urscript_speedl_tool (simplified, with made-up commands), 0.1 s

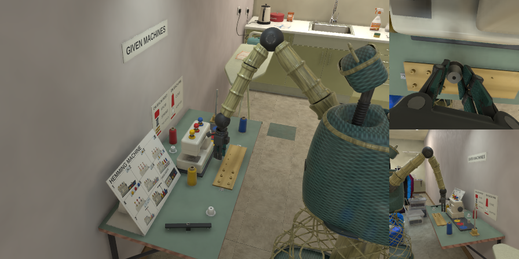R 163 1095 1461, -1 100 -1, 51 1 86, 30. Base. Camera 1933, 1 54 84, 100 -2 0

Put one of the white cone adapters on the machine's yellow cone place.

speedl(in_tool([0.052, 0.228, -0.026, -0.06, 0.00, 0.05]), a=5)
rq_move(255)
set_base([0.000, 0.000, 0.00])
